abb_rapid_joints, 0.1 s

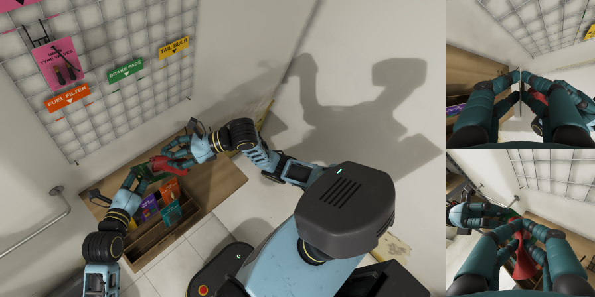R joints 39 4 -32 125 35 -91 118, 465 62 1090, 52 68 -52, 63 -71 -31, 0, tips 19 -2 132, 19 8 133, -19 9 132, -19 -8 132. L joints 5 63 -4 129 93 -38 133, 484 152 1049, 57 -77 -29, -14 -44 88, 0, tips 19 6 130, 19 -6 130, -19 -6 130, -19 6 130. Torso joints 666. Base. Camera 148 285 1818, 29 -42 -86, -66 -73 14
T_ROB_R: MoveAbsJ [38.6,4.3,-32.0,125.1,35.4,-90.5,118.1], vmax, fine, tool0;
T_ROB_R: g_MoveTo 0.0;
T_ROB_R: Set_thumb [18.6,-1.9,131.6];
T_ROB_R: Set_index [18.6,7.9,132.7];
T_ROB_R: Set_middle [-18.6,9.2,132.5];
T_ROB_R: Set_ring [-18.6,-7.7,132.2];
T_ROB_L: MoveAbsJ [4.8,62.6,-3.5,129.3,93.5,-38.3,133.4], vmax, fine, tool0;
T_ROB_L: g_MoveTo 0.0;
T_ROB_L: Set_thumb [18.6,5.6,129.9];
T_ROB_L: Set_index [18.6,-6.2,130.2];
T_ROB_L: Set_middle [-18.6,-6.2,130.3];
T_ROB_L: Set_ring [-18.6,5.6,130.0];
Set_torso [666.1];
Set_base [0.0,0.0,0.0];

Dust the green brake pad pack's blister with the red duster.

T_ROB_R: MoveAbsJ [39.5,0.7,-35.7,118.7,31.4,-86.1,118.7], vmax, fine, tool0;
T_ROB_R: Set_thumb [18.6,15.9,122.0];
T_ROB_R: Set_index [18.6,-19.8,115.9];
T_ROB_R: Set_middle [-18.6,-18.3,116.7];
T_ROB_R: Set_ring [-18.6,19.5,116.7];
T_ROB_L: MoveAbsJ [4.7,62.6,-3.4,129.3,93.6,-38.3,133.4], vmax, fine, tool0;
T_ROB_L: Set_thumb [18.6,-6.9,123.1];
T_ROB_L: Set_index [18.6,14.9,117.8];
T_ROB_L: Set_middle [-18.6,14.9,117.9];
T_ROB_L: Set_ring [-18.6,-13.8,118.5];
Set_base [-0.2,0.2,0.0];
